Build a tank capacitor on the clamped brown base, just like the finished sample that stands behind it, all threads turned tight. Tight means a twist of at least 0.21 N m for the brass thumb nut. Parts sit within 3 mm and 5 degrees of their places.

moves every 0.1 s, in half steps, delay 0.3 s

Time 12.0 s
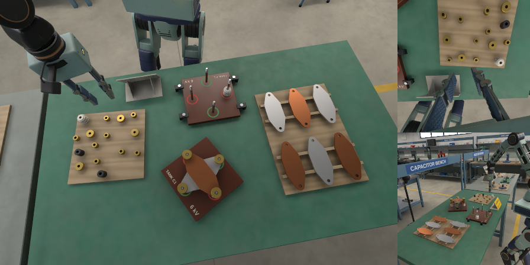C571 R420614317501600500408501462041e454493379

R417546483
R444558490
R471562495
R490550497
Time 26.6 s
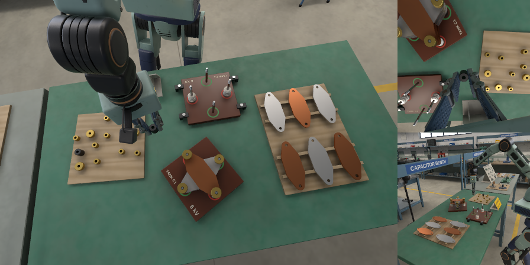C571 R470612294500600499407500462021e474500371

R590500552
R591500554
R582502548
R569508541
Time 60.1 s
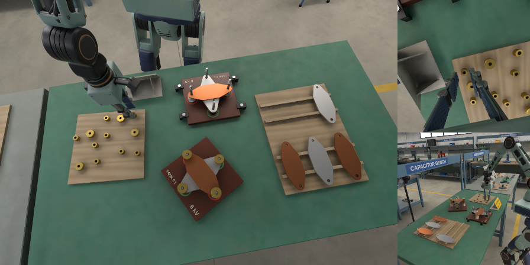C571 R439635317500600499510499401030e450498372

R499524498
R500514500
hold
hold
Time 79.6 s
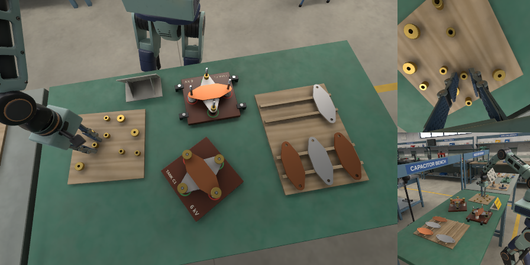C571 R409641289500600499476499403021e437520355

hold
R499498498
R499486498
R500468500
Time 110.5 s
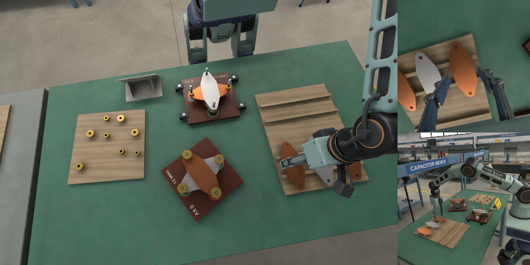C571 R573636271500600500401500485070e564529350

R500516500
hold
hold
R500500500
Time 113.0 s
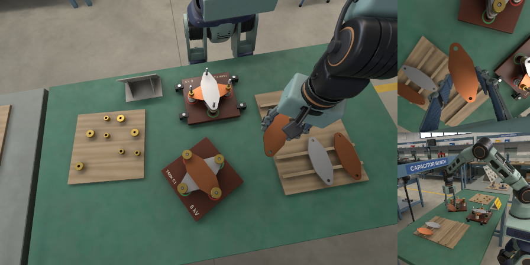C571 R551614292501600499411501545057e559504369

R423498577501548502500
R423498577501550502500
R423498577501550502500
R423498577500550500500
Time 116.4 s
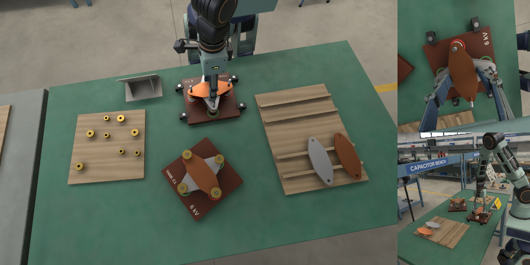C571 R508629334501600499484501599068e545493377

R486426488500500500462
R460444465
R433474443
R418492429e484540424
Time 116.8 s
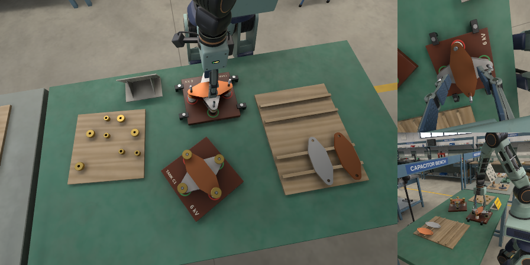C571 R508622334501600499484501599068e545489383

R417498430
R418500432
R417502430
R417500430
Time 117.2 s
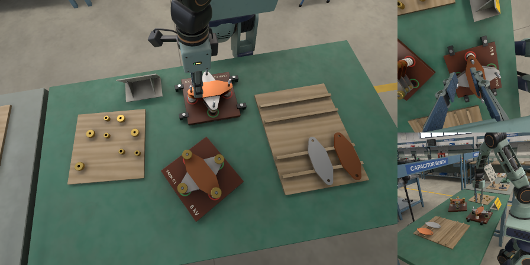C571 R495614323501600500484501599029e542492376

R417500430
R418500429
R418502429
R418510429
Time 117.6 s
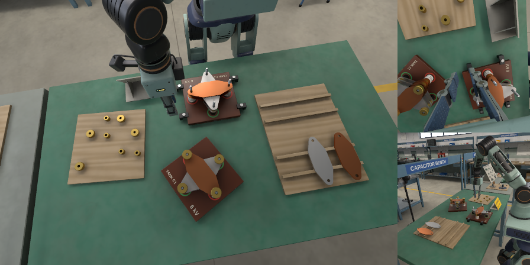C571 R477614308501600500484500599030e533503361

R421522432
R431544442
R444564453e446582466
R464574470
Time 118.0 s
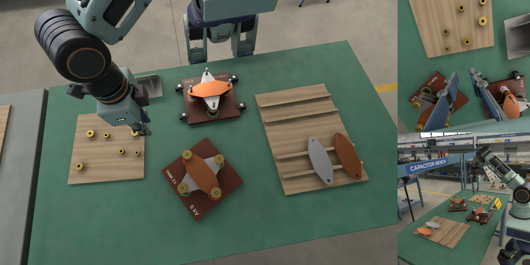C571 R459615292501600500484500599030e519517349

R483572485
R495550494
R500530497
R500514500
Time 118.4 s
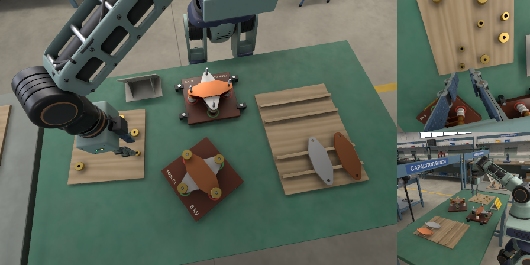C571 R447627282501600501484500599030e506534342

hold
hold
hold
hold
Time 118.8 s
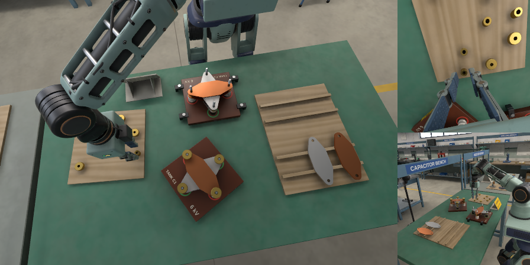C571 R446635281501600499484501599029e505538340

R503514500
R504526499501500502500
R504532499
R502526499
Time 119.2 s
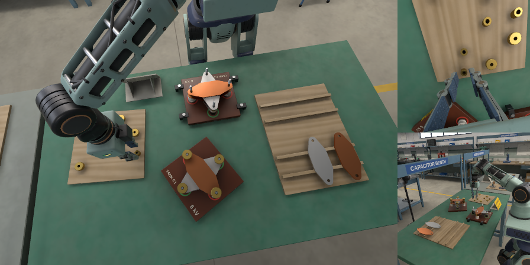C571 R446636281501600499484501599030e505538340

R498516501
hold
hold
hold
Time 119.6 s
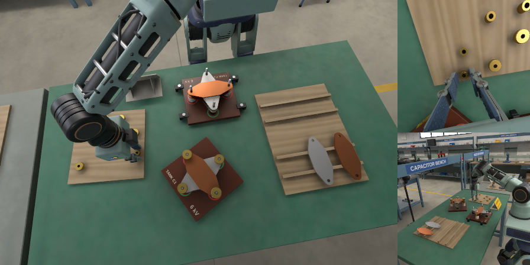C571 R446642281500600500484500599030e505541339

R500500500500500500471
hold
hold
hold
hold
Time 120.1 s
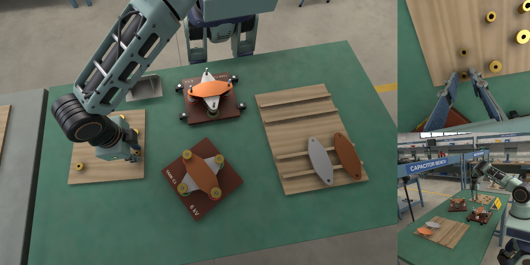C571 R446642281500600500484500599024e505541339

hold
R500492500
R502478499
R503454500
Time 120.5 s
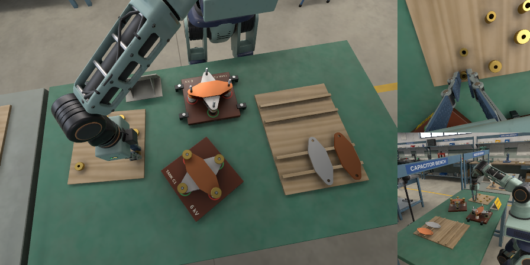C571 R446642281500600500484500599017e505541339

R504428502
R513410507
R532408519
R554424532e558430526
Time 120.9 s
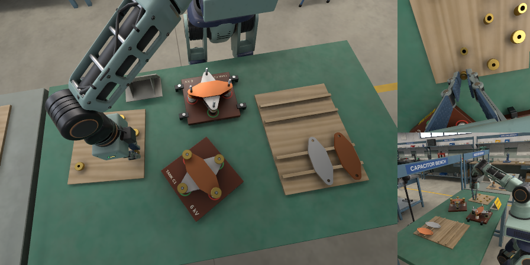C571 R447637281500600500484500599017e506538340

R574446541e573430530
R586468547e575432536
R591486554e573438540
R593498555e568446543
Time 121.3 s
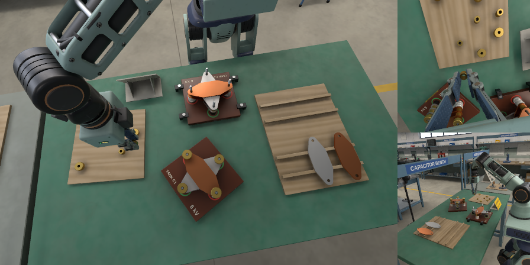C571 R455617286500600499484501599017e518520347

R593500552e564452547
R594500554e560456549
R594500554e556458553
R593500552e550460555
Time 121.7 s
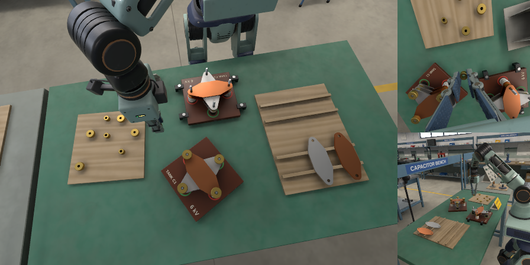C571 R475614298500600499484501599017e534507357

R593500552e545464559
R585504548e537470555
R573510543e528478544
R549514528e519490525
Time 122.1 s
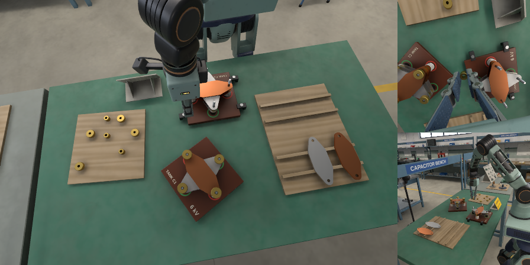C571 R496614310500600499484501599017e545497370

R527520515e511500504
R509518506
hold
hold
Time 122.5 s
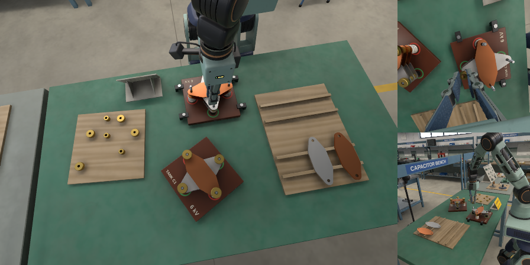C571 R509616317500600499484501599017e549494377

hold
R500508500
R500518500
R500520500
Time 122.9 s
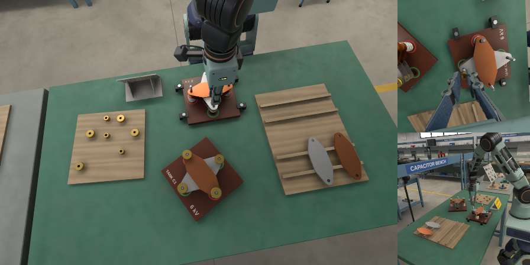C571 R511618318500600500484500599017e550495376

R500520500
R501530502
R500540500
R500532500
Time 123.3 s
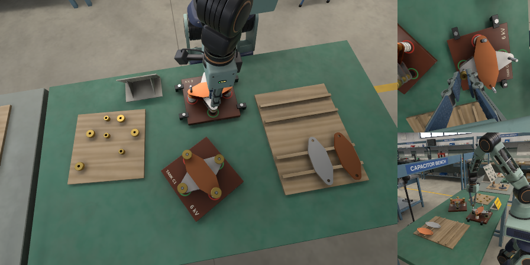C571 R511621318500600500484500599017e550496374

R500520500
R500508500
hold
R500502500
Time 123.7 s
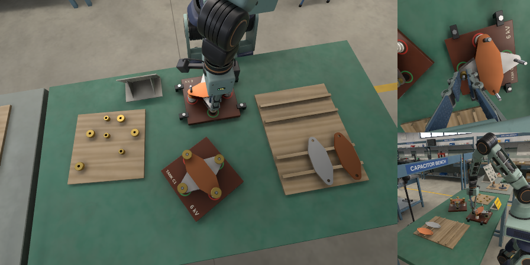C571 R511628318500600500484500599017e550499370

hold
R500502500500500500510
hold
hold
hold
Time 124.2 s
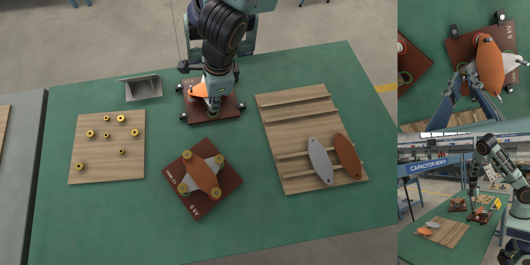C571 R511629318500600500484500599017e549499369

hold
hold
R502484499
R499466498
R492440496
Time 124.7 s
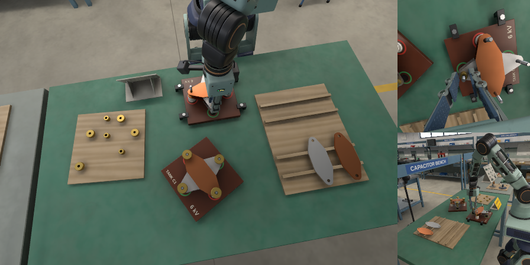C571 R511629318500600500484500599027e549499369

R480428490500500500503
R449444476
R415476462e468520459
R399496454502500499500e460536438
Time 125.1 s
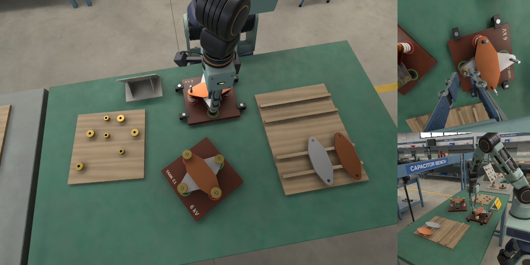C571 R509617317500600499484501599028e548495375

R398500455e453538438
R399500457
R398500455
R400502455
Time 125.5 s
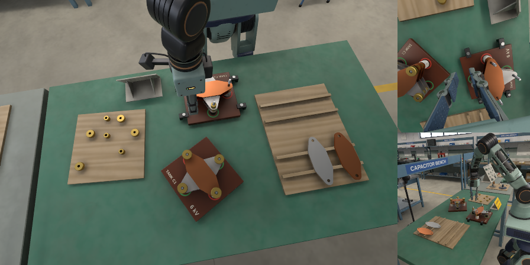C571 R491614309501600500484500599030e542499368

R399502454
R399500454
R402502454
R400508455
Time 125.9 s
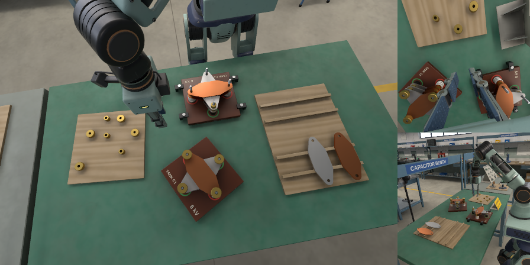C571 R469614299501600501484500599030e529508355

R403518456
R414542460e422582477
R428564465e430588481
R452576476e452572486
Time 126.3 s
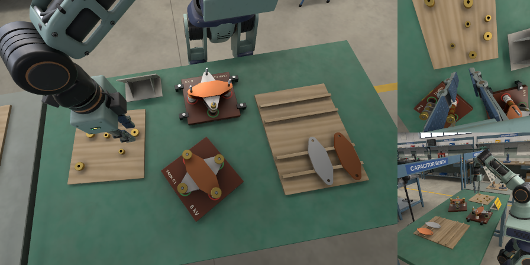C571 R447615289501600501484499599030e512521347

R476572488e477550490
R492554496
R499532498
R501514502
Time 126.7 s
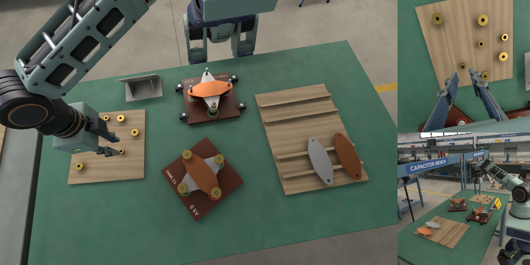C571 R433631283501600501484500599030e494543342

R502504499
hold
hold
R500514500
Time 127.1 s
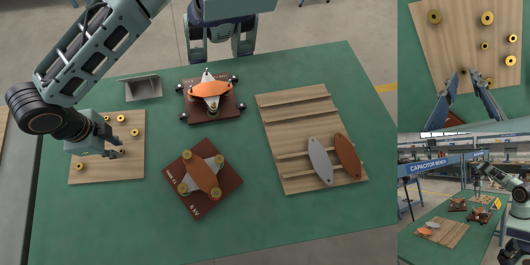C571 R433635283501600500484500599030e495544342

R500526500
R500530500
R500526500
R500516500
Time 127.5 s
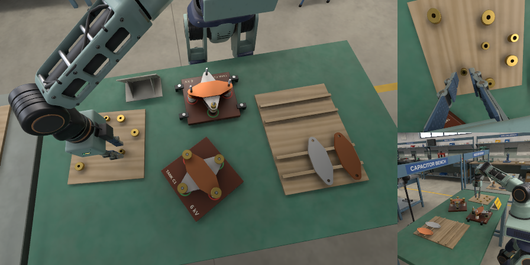C571 R433637283501600500484500599030e495545341

hold
hold
R500498500500500500470
hold
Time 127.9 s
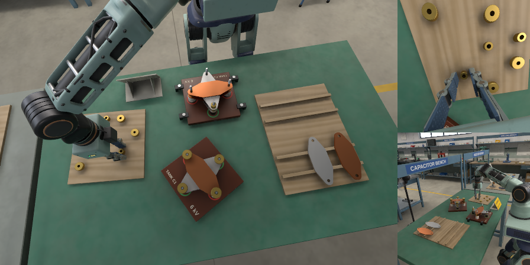C571 R433642283501600500484500599030e494547341

hold
hold
hold
hold
R500498500
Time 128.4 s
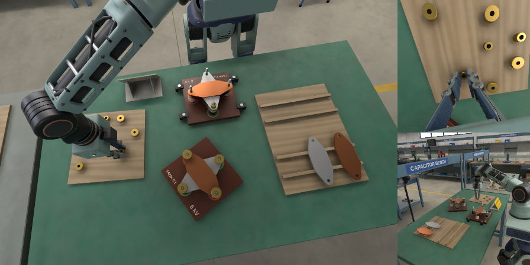C571 R433642283501600500484500599017e494547341

R500486500
R500468500
R501440502
R506416505
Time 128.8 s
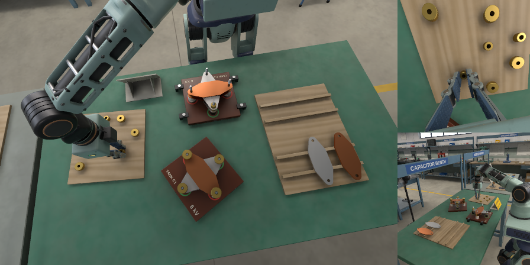C571 R433641283501600500484500599016e494547341

R522406519
R540412535
R557434552
R570458565e582414528
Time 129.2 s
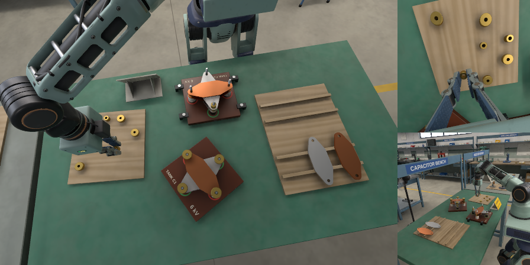C571 R433629283500600499484501599016e496540342

R577480572
R580494575
R581500576
R580500575
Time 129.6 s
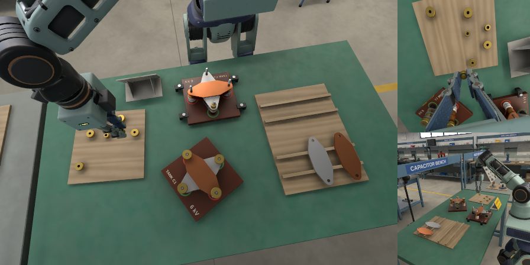C571 R447614296500600498484502599016e514516350

R580500575
R580500575
R581500576
R580500575e544458567
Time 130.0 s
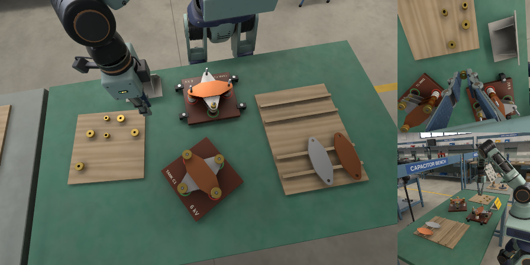C571 R463614310500600499484501599016e525505359

R580500572e539460571
R580500572e528460577
R579500573e519460584
R579502573e507464588
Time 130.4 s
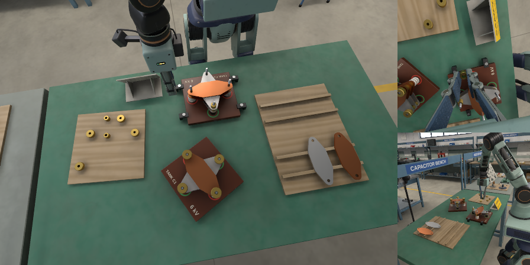C571 R482614329500600499484501599016e537491378

R569506563e500472576
R554512552
R533518530
R515520513
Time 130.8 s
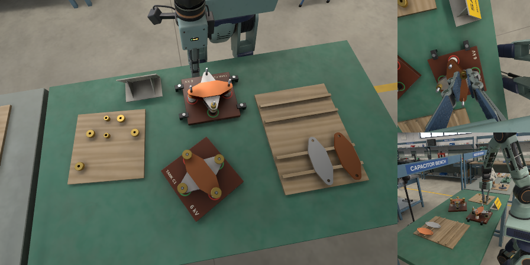C571 R500614345500600499484501599016e539483397

R505514504
hold
hold
hold
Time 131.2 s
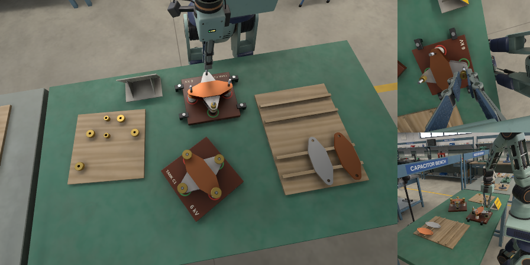C571 R506618350500600500484500599016e539482398

R497508500
R497516500
R497520500
R500520500
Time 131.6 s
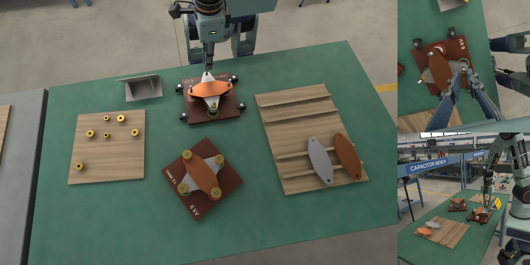C571 R506618350501600500484500599016e539482398

R500530500
R500538500
R500532500
R501520502
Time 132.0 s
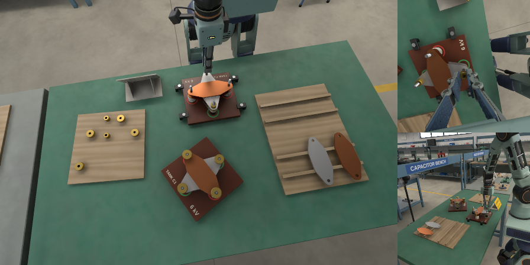C571 R505622350501600500484500599016e540484393

hold
R498502501
hold
hold
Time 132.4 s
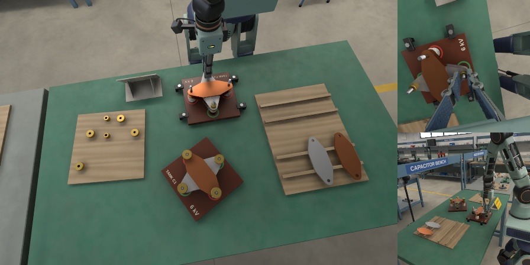C571 R506629350501600500484500599016e540487386

R500502500500500500511
hold
hold
hold
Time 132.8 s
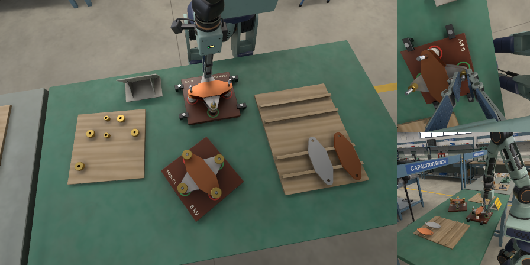C571 R505629350501600500484501599016e540487386

hold
hold
R500484500
R499466498
R492440493
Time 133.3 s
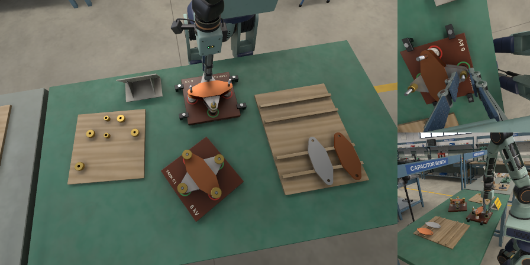C571 R505629350501600500484500599028e540487386

R479426489
R446444478
R412476467
R396494456e491530416
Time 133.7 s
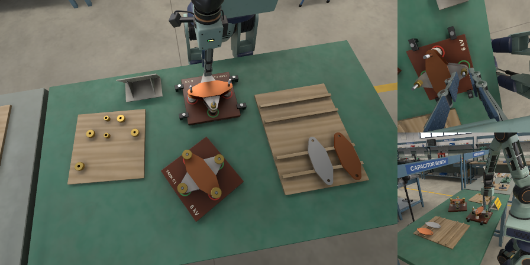C571 R504619349501600499484501599028e538483398

R393500456e482536411
R396500459e468536419
R396500459e457538427
R394500457e451540432
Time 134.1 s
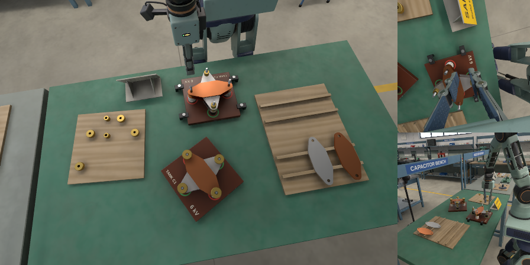C571 R485614342501600500484500599028e535488383

R396500459e447542440
R394500457
R394502457
R394500457
